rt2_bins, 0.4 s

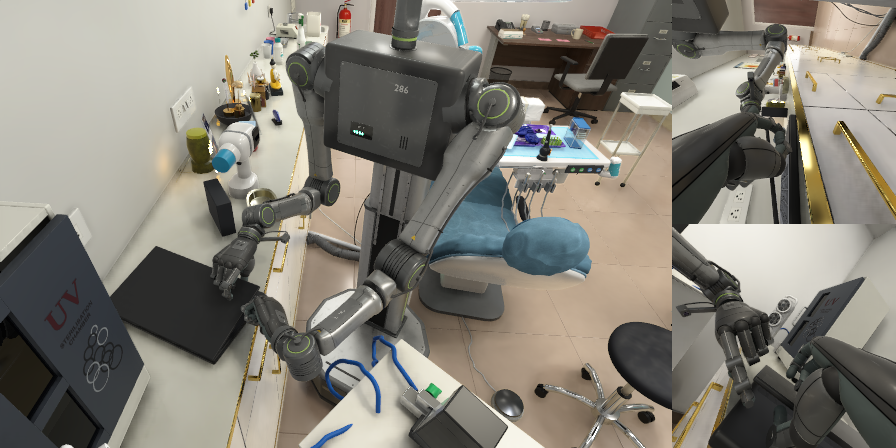R 577 -181 51, 59 15 -79, 76 20 61, 28, tips 19 24 128, 20 87 129, 7 52 88, -12 48 78, -25 46 71. L 608 -116 25, 23 -78 -58, 85 45 -28, 0, tips 39 -93 112, 34 -131 144, 6 -48 76, -12 -45 70, -26 -44 65. Camera 1031 357 868, -68 -36 -64, -50 87 4

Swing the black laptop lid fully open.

0 125 128 133 128 128 128 193 128 128 128 128 128 128 128 128 128 128 128 128 128 128 128 128 127 115 128 128 128 255 128 128 128 128 128 128 128 128 128 128 128 128 128 128 128
